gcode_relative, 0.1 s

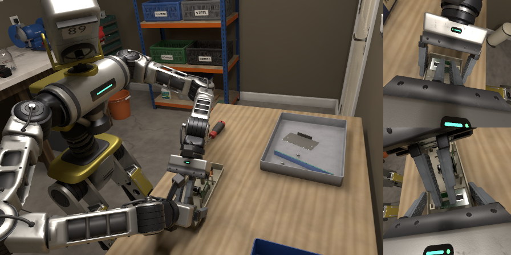R 424 -142 19, -1 77 -64, 100 1 0, 99. L 423 -158 54, 1 -71 -70, -100 -2 0, 13. Base. Camera 719 -639 622, -38 77 -51, 91 39 -10

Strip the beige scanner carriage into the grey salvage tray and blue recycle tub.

T1 G91 G1 X0.0 Y0.0 Z0.0 A0.0 B0.0 C0.0 S89.1
T2 G91 G1 X-0.2 Y2.8 Z3.2 A0.0 B0.0 C0.0 S0.0
